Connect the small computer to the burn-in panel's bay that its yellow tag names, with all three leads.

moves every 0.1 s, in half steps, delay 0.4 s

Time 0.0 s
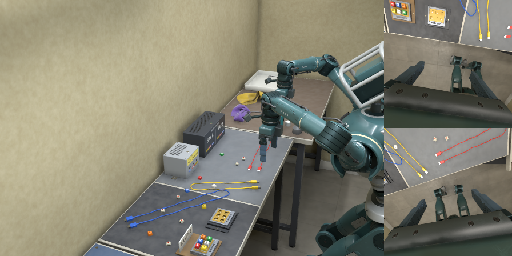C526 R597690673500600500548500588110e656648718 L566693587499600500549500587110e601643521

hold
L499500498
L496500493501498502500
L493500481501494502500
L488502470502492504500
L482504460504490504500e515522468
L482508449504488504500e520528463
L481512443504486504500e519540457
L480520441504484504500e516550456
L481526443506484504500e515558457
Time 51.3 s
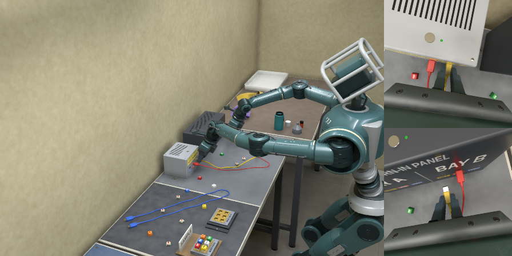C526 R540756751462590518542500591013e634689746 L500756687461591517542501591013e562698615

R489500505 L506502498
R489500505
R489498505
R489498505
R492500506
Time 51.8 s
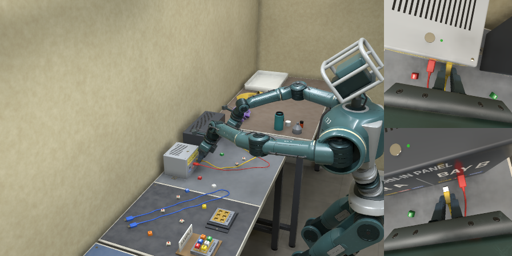C526 R537756752462591518542500591013e632690744 L500756687461591517542501591013e562698615

R492500506
R489500505
R489500505
R489500505
R489500505
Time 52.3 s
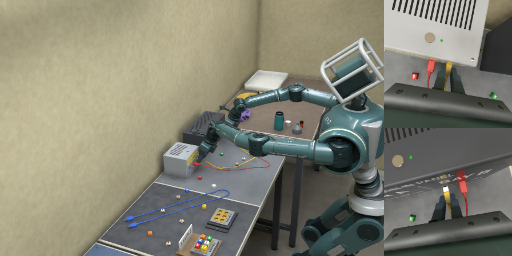C526 R534756754462591518542500591013e629691742 L500756687461591517542501591013e562698615

R487500505
R486502508
R482502510
R480502510
R480502510
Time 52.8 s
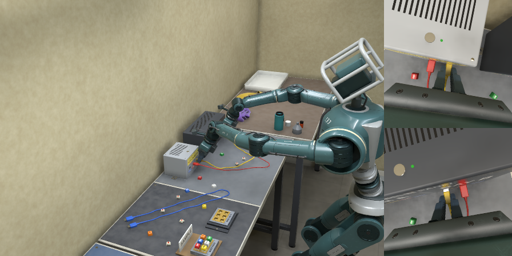C526 R532756755462591518542500591013e627692739 L500756687461590517542501591013e562698615

R479502511
R473502513 L506502500
R498502501502500504500 L498502501500500500500
hold
hold
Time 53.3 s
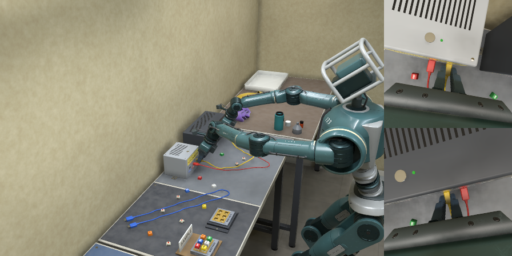C526 R531756755464592517542500591013e624693736 L500756687461590517542501591013e562698616

hold
hold
hold
R497500499502500504500
R499500498
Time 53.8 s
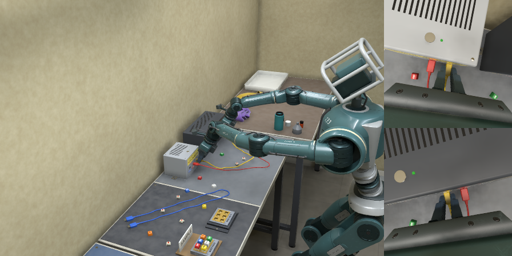C526 R531756755463591518542499591013e625693737 L500756687461590517542501591013e562698615

hold
hold
hold
L500500500
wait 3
R499500498501500502515 L500500500500500500515
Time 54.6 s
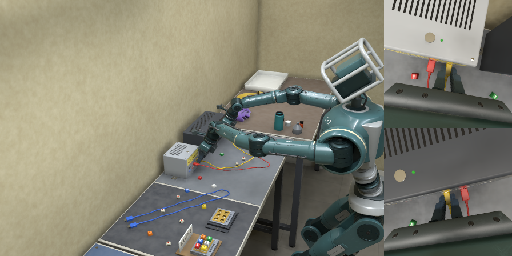C526 R531756755462591518542500591013e626693738 L500756687461590517542501591013e562698615

hold
hold
hold
R503498501 L500498500
R504492500 L504492498
R510482498 L509480496
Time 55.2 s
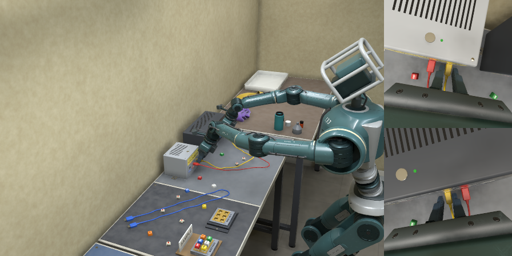C526 R531756755461590518542500591028e626693738 L500756687461590517542501591028e562698615

R515468494 L518462490
R523454493 L531442485500498500500
R537442489499498498500 L546424476500496500500
R554436489498494496504 L559418471499492498500
R572438492498488494500e568458543 L565424469499490498500e487450449
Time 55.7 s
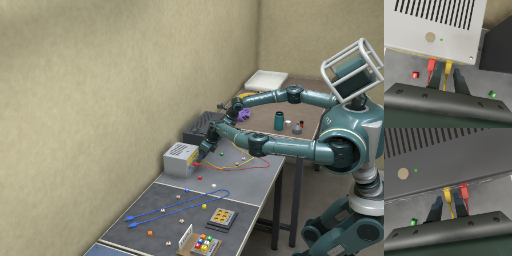C526 R533754755461590518542500591028e628690741 L501753687461590517542501591028e560696611

R587444496497484493500e581462544 L561436470499490498500
R600450500495480493500e592472544 L545456477500492500500
R606454499496478491500 L527476487500494500500
R607454501495478489500 L511492495
R604456500496478491500 L504500498499498498500
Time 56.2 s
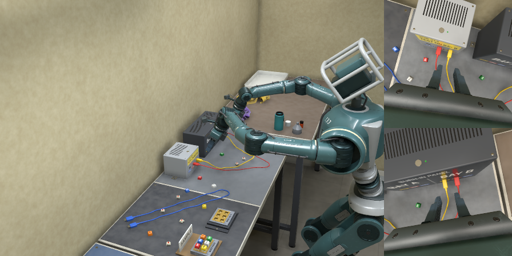C526 R546738752463591515536499593032e644680751 L515734680460590516536500593028e555684598

R593462500498480490500
R574470502499482492500
R552478500498488494500
R530488500498494496500
R513496501
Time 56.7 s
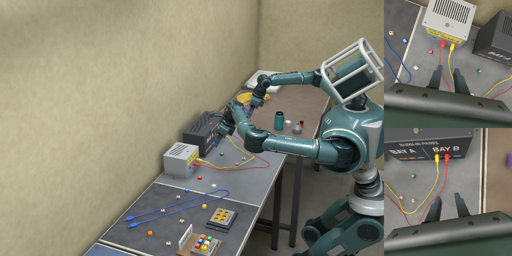C526 R574726752467594506518500598032e668677759 L520729678459590514533500595028e555682596

hold
R500500500
hold
hold
B502503501
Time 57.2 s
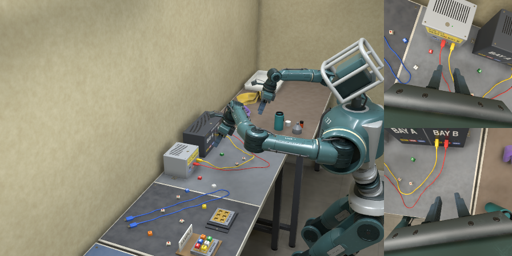C526 R584722752470595503510500599032e675678760 L520729678459590514533500595028e555682596

B504506503
L497500499 B506510504
B508514506
B510517507
B512520508
B514524509
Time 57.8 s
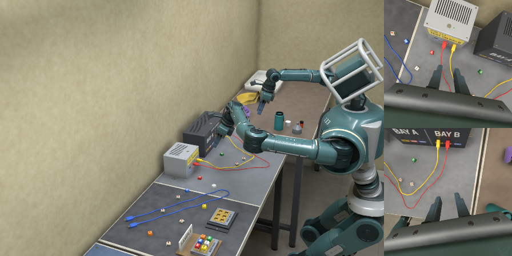C526 R581722750470595503510500600032e671678758 L517729675459590514532500595028e553682594

B515527511
B517529512
B518531513
B519534514
B520536515
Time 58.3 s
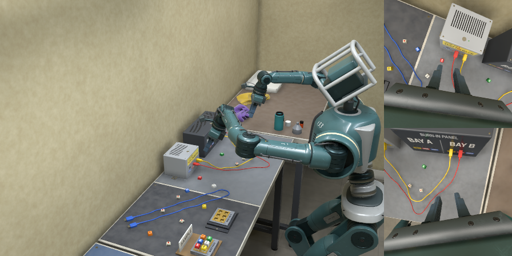C526 R564722738470595502506500600032e656678751 L503729661459590512528500596028e543682583

B522537515
B523538515
B522539516
B522540516
B523540516
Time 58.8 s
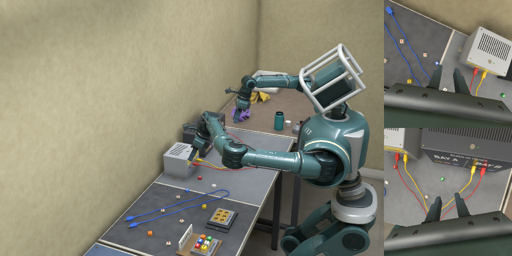C526 R540722720470595500501500600032e632678738 L484729640458590510523500597028e528682564

B523539516
B523539516
B522538516
B521537515
B520535514
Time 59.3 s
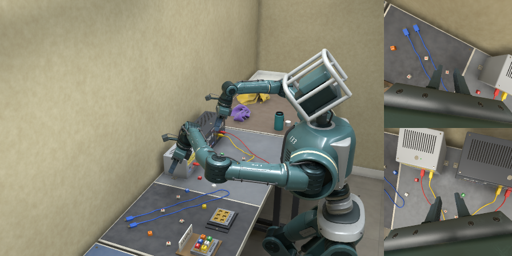C526 R515722698470595498495500600032e606678721 L463729615458590507517500598028e512682542

B519533513
B518531513
B517529512
B515527511
B513523509
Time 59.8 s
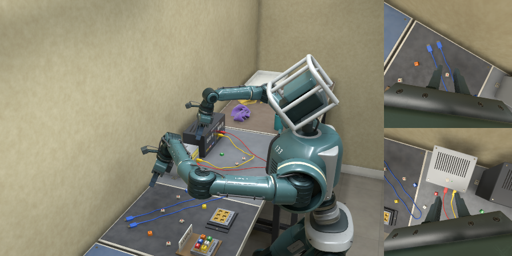C526 R495722679470595497490500599032e582678705 L448729593458590505513500599028e499682520

B512520508
B510516507
B508513506
B506510504
B504506502
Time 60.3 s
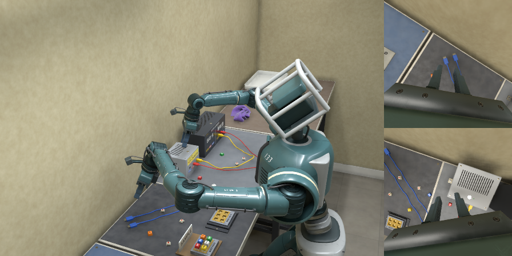C526 R479722662470595496486500599032e566678693 L435729574457590504508500600028e490682505

hold
hold
hold
hold
hold
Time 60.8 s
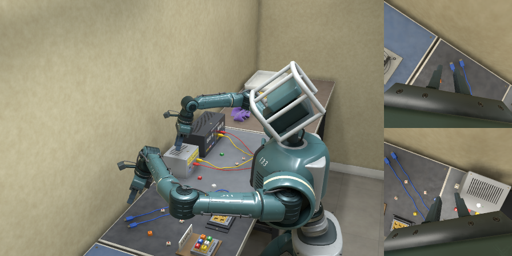C526 R475722658470595495485500599032e561678688 L432729570457590503507500600028e487682500

L498508502500496500504
L497520505500488500500
L491540509500478500500
L488554514500470500500
L484566518500462500500
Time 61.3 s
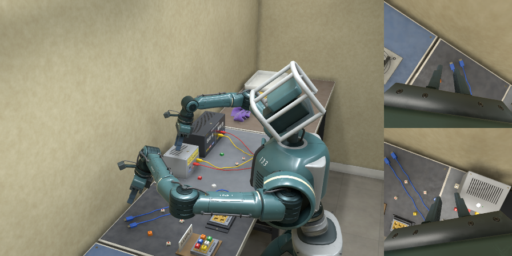C526 R475722658470595495485500599032e561678689 L432730570457590503506500600028e487682500

L485574520500458500500
L484572518500458498500
L486562514500464500500
L491544511500474500500
L495526507500486500500
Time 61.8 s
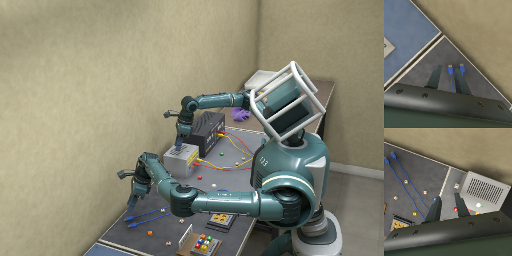C526 R475722658470595495485500599032e561678689 L429747574459591489473500596032e487690513

L498512502502494500500
hold
L500500500500500502500
hold
L500498500500500500500
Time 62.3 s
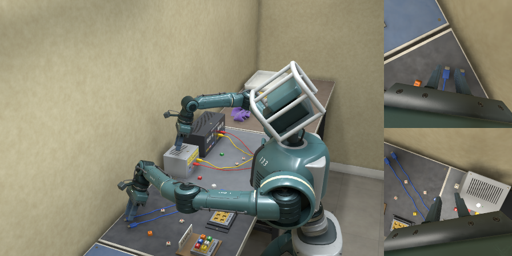C526 R475722658470595495485500599032e561678689 L427755576462591482457500590032e490696525

L500500500
L502506502
L507514507
L514526510500498500500e503506508
L517534510
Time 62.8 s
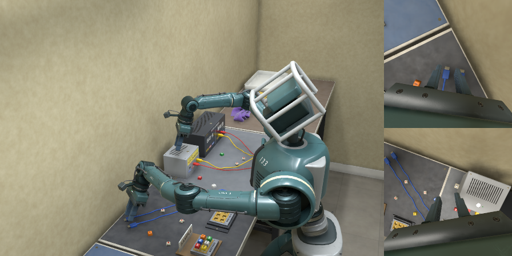C526 R475722658470595495485500599032e561678689 L427755576462591482457500590032e490696524

L515536508500498500500
L511536505
L505528503
L500518502
L500506500
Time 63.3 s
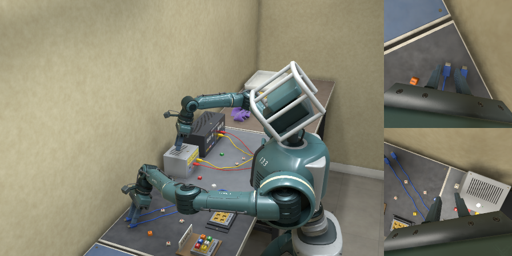C526 R475722658470595495485500599032e561678689 L430763578462591482456500590032e491699526

hold
hold
L500500500500500500468
hold
hold
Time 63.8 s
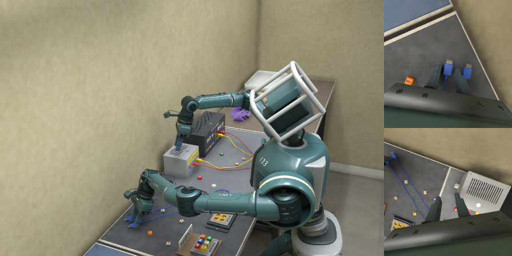C526 R475722658470595495485500599032e561678689 L431766579462591482456500590032e491702527

hold
hold
hold
L500494500
L500486500
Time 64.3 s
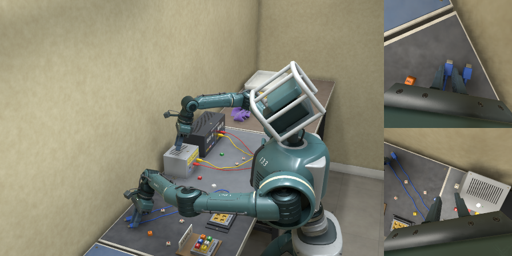C526 R475722658470595495485500599032e561678689 L431766579462591482456500590019e491702527

L500470500
L500456500
L500436498
R500500498 L502422500498500498500
R493504491 L510410503e497448492
R483508478500498502500 L523406505498500500500e497442490
R468516458500494502500 L537404507
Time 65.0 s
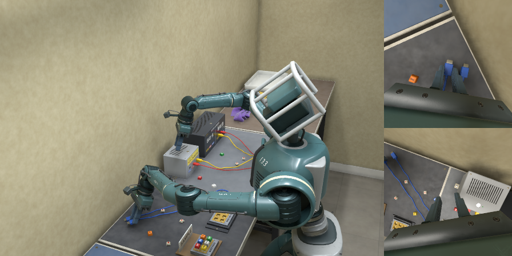C526 R475722658470595495485500599032e561678689 L431759579462591482456500590019e490697525

R453524440498492502500 L552408509498500502500
R439530426499490504500 L562408512
R432534414499488506500e426498458 L568408513498500502500
R429534409499488506500 L570408513
R429534409499488506500 L571408515498500502500e515434506
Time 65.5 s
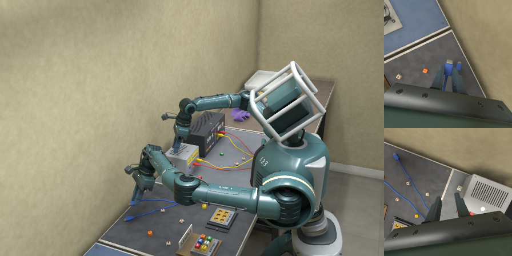C526 R469725650469595494481500598032e553678685 L439732580461590481456500590019e489683522

R429536409499488506500 L571408515e527406508
R429534411499488506500 L571408515498500502500e540392511
R429534411499488504500 L570410513498500500500e548398512
R429534411499490504500 L569412515498500500500e553410515
R432536412499490506500 L560420512498500502500e552424513
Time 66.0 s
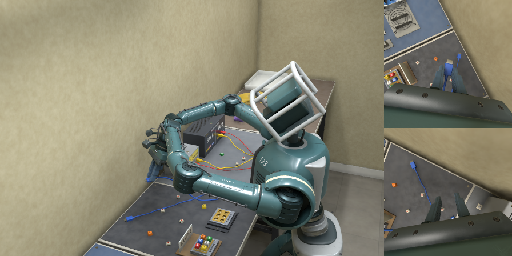C526 R450734626466593489471500596032e533679672 L457707584459589480456500590019e493666522

R434538414499490506500 L554430511e548438512
R439540426499492506500 L537450507e540454509
R447544437499494504500 L523468505498500500500
R459544451499496504500 L510486503
R469538462499496504500
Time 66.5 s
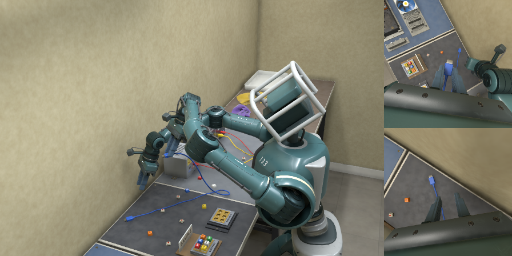C526 R434743605464592485462500592032e516686649 L473686587457588479457500590019e506643525

R479526477
R488518485
hold
hold
hold
